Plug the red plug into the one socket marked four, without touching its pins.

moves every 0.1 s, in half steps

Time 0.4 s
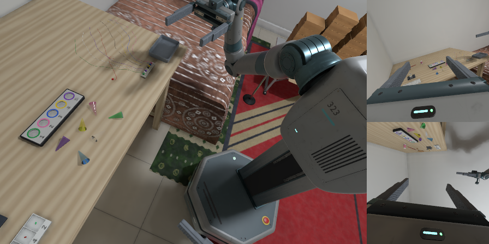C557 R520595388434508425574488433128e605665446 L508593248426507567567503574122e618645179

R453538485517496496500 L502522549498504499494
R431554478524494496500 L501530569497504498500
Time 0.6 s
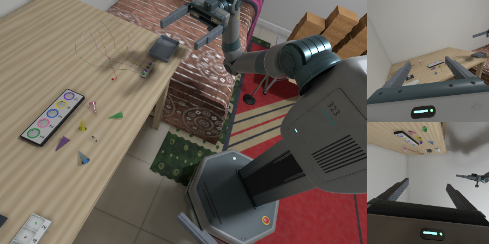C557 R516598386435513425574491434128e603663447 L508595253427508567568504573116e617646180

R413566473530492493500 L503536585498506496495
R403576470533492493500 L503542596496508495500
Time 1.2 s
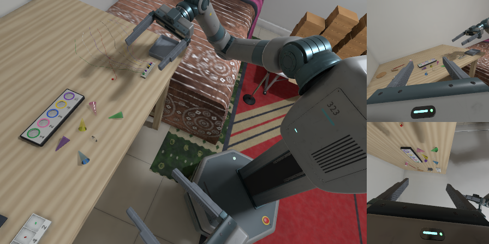C557 R490617379443539427580503440128e587650456 L508605277431513571572503569099e608652190

R396582470536492492500 L503544604495508497494
R403576474538490493500 L503544604495508497500
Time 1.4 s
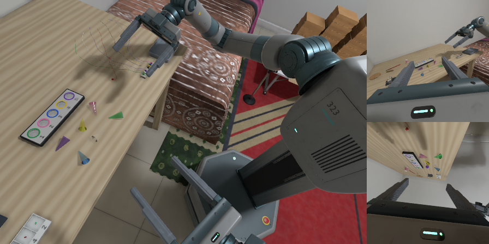C557 R481624376447547430582507443128e580643458 L508609286433515573574503567093e605655195

R414570479540490492492 L503544604495508497494
R433558491541490491500 L503544604496508495500
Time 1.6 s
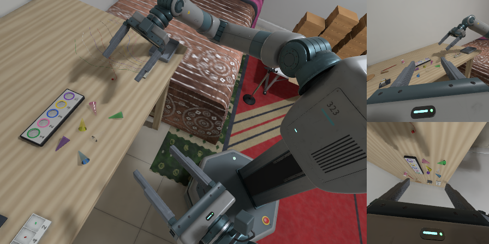C557 R474630374450556434584511447120e572635460 L508612295435517574575504566087e601657201

R452546501543492492494 L503544604494508494494
R472534511543492492500 L503544604494508494500
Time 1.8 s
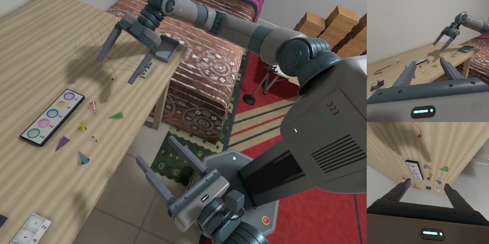C557 R470634374454565440586515451114e566626461 L508616304437519575577503564081e598659206

R485526516544490490493 L503544604496506495494
R492522521544490490500 L503544604496506495500
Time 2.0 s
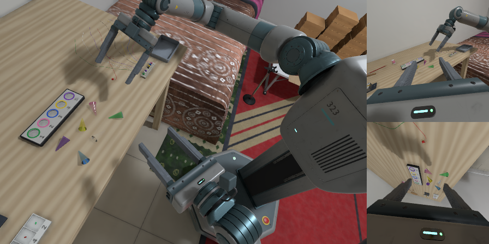C557 R469635375456572446587518454107e561619461 L508618310438520576578503563075e595661212

R495520523545488488494 L503546604496508495494
R496520521544488490500 L502544605496508495500
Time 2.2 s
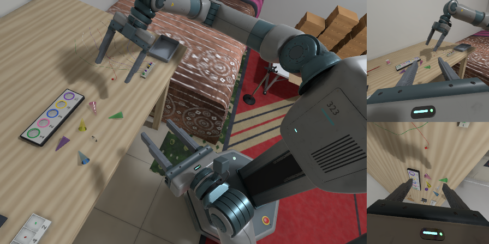C557 R468638377462581456590521461101e556615459 L508623321440523577579502561069e593663219

R495520518545488488493 L502544605496508495494
R495520518544488490500 L503544604495508497500
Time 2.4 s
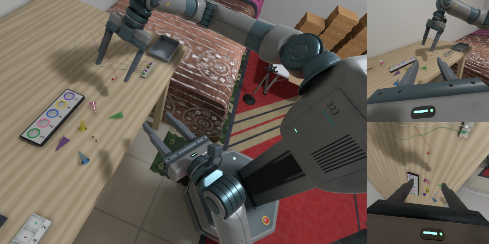C557 R467640379466587466592523467094e550615455 L508627330443524578581502559063e591664225

R495520518547488489494 L505544605495508497494
R497520519547488489500 L505544605495508497500
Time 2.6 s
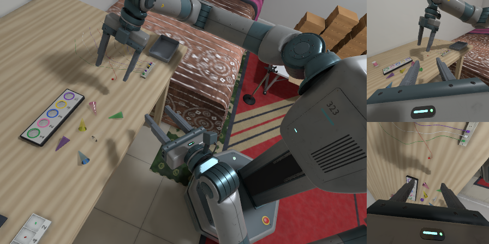C557 R467641381469592476593524473088e545615451 L508630339445526579582502557057e589665232

R497520519547488489494 L503544604496506495494
R497520519544488490500e446484451 L503542604494506494500
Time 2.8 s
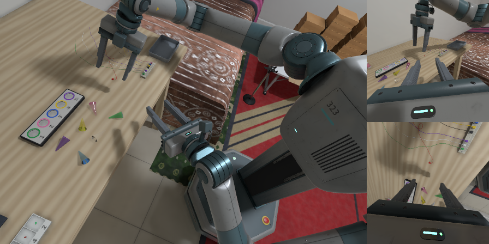C557 R466643382473595487595524480082e540615446 L508634348447528580583502555051e587666238

R496520521544488490493e450472456 L503542604494508494495
R495520523544488490500e454464461 L503542604496508495500
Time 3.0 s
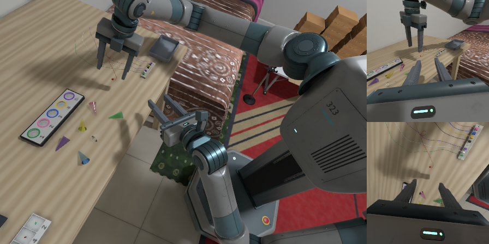C557 R466645384476597499596523486075e536613443 L508637356449530581585501553046e586667245

R496520521547488489494e456468461 L503544604496508495494
R496520521547488489500e457470459 L503542596495506497500
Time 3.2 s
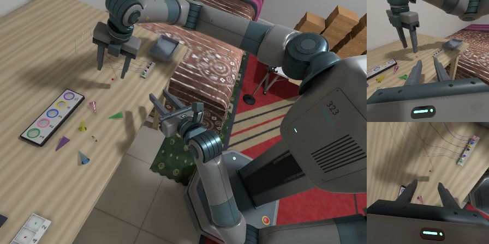C557 R465646386478597507597522491069e533611440 L508640363451531581585500552040e585667251

R498520522545488488493e458470457 L504536588495506497500
R497520524544490490500e463474460 L502528568497504498500
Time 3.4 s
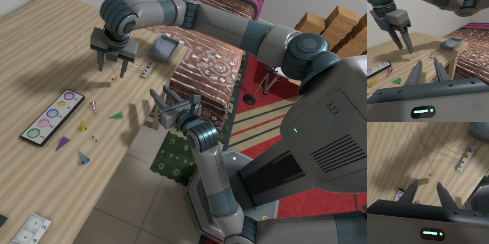C557 R464648388482596523598519499062e529608437 L508644372453533582587500550040e584666257

R498520522544488490494e465474459 L502522549
R498520522544488490500e465468459 L503512528498502499500
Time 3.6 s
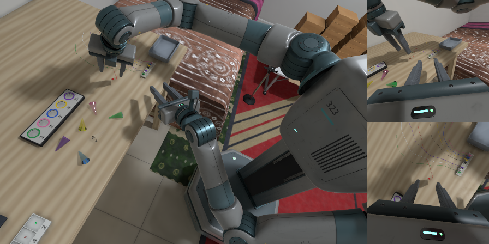C557 R464650390484593534599516504056e527606434 L508646376453534582587500549040e583666261

R496518521544488490494e465458459 L503508514
R497518524546488491500e466452460 L504502505
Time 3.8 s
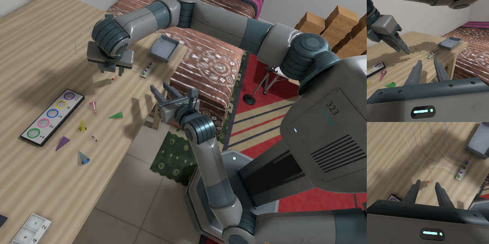C557 R463652392485588545599512509050e524603431 L508646378454534582587500549040e583666262

R497518524544488490494e465450454
R498518522541488491500e470458457
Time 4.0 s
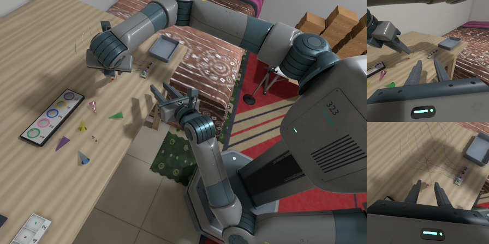C557 R463653394486582556599507514044e521599428 L508646378454534582587500549040e583665262

R498516522539490491500e471462456
R498512518530492493500e477474462
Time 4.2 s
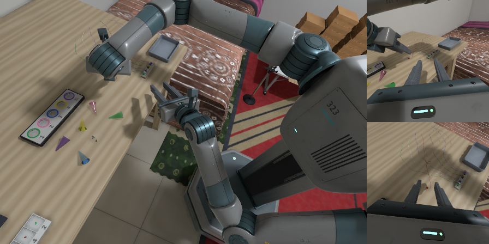C557 R463655396486576564598503518044e519596424 L508646378454534582587500549040e583665262

R499508513522494495500e483484470
Re490492482
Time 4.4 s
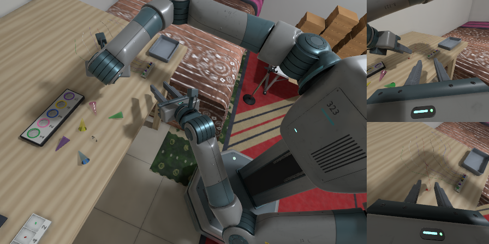C557 R462655397486572568598500519044e518594422 L508646378454534582587500549040e583665262

R502502504506498499500
hold
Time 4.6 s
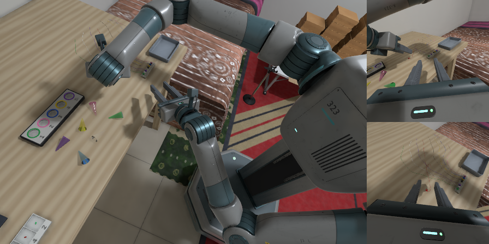C557 R462656397486571569598500520044e517593421 L508646378454534582587500549040e583665262

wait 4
R505502496 L504500498
hold
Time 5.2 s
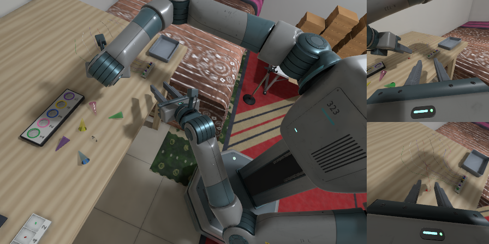C557 R462656397486571569598500520044e517593421 L508646378454534582587500549040e583665262

hold
R504500498
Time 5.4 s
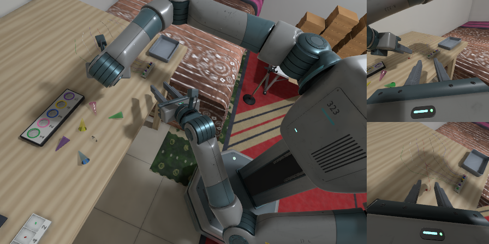C557 R462656397486571569598500520044e517593421 L508646377454534582587500549040e583665262

hold
hold
R504510498500500500486e495494492
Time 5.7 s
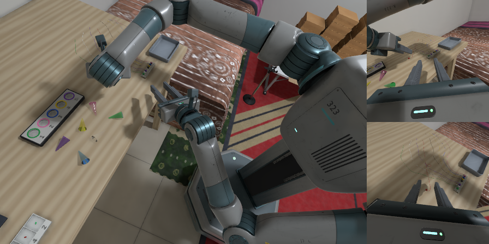C557 R463656397486571569598500520043e517593421 L508646377454534582587500549040e583665262

R504522498500500500472e493492489
R504532498e493492489 Le491494499
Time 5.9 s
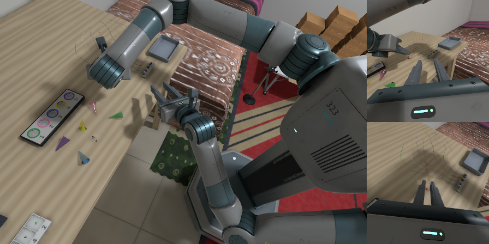C557 R463657397486571569598500520016e517593421 L508646377454534582587500549040e583666262

R501538498e492492486 L503500499
R503534499500498500500e495492490
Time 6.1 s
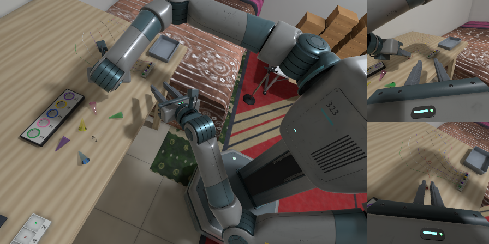C557 R463661397486571569598500520016e516592420 L508646378454534582587500549040e583665262

R503526499e492490486
R503516499e495490490
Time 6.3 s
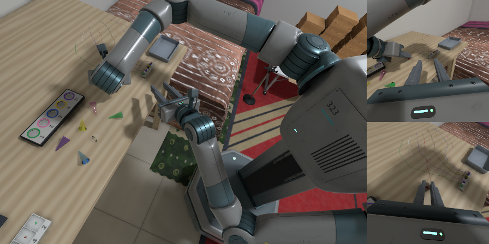C557 R463663397486571569598499521016e516591419 L508646378454534582587500549040e583665261

Re495490490
hold
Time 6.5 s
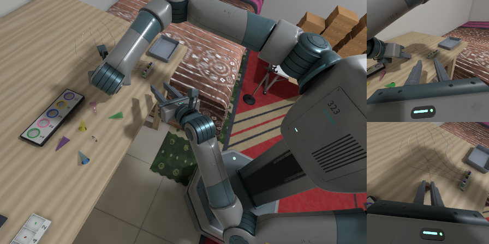C557 R463664397486571569598499521016e516590418 L508646378454534582587500549040e583665261

hold
hold
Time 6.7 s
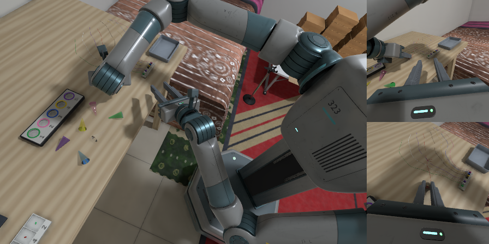C557 R463664397486571569598499521016e516590418 L508646378454534582587500549040e583665261

hold
hold
R503500499500500500497
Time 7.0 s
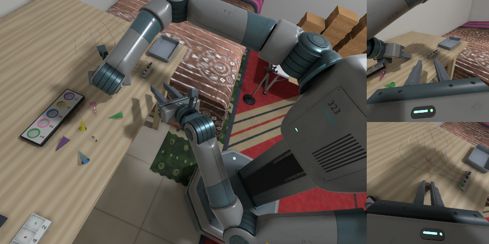C557 R463664397486571569598499521016e516590418 L508646378454534582587500549040e583665261

hold
R503500499500500500497
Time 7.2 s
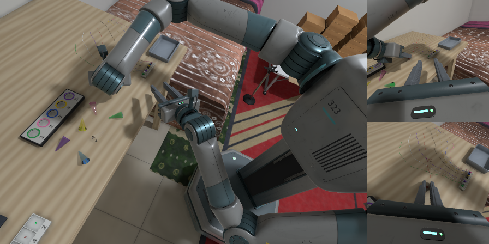C557 R463664397486571569598499521013e516590418 L508646378454534582587500549040e583665261

hold
R503500499500500500497
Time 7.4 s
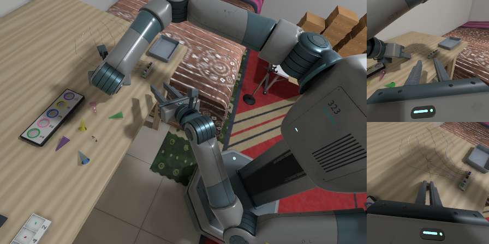C557 R463664397486571569598499521011e516590418 L508646378454534582587500549040e583665261

hold
hold
